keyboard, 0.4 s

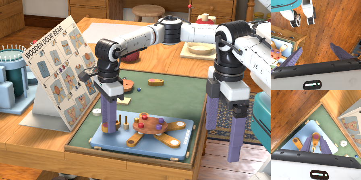R -79 750 1224, -1 100 0, -45 0 89, 35. L 208 581 887, 0 100 0, 21 0 -98, 128. Camera 1601, 0 45 89, 100 -1 0

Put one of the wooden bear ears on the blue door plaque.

R> f10 x10
